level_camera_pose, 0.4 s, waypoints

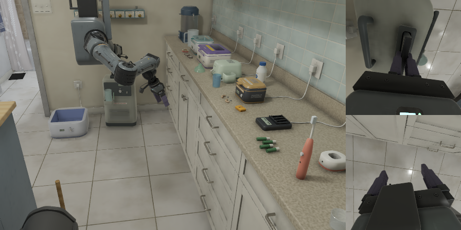R -53 703 1601, 37 93 7, 48 -12 -87, 94. L -520 845 2663, 0 100 0, 3 0 -100, 16. Base. Camera 1435, 1 44 90, 100 -1 0
R487676650537593507548488413094 L370711916500600500503500400016 B500500500

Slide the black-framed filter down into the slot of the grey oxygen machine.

L370714916500600500503500400000
